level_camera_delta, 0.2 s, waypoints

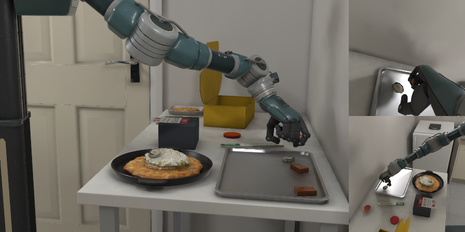R 296 325 1165, 0 100 0, 78 0 -63, 23, tips 17 20 107, 17 73 108, 7 43 74, -10 41 66, -21 39 59. Base. Camera 369, 0 20 98, 100 0 0

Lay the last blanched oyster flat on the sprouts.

R503510502t500500500i500500500m500500500r500500500l500500500 B500500500
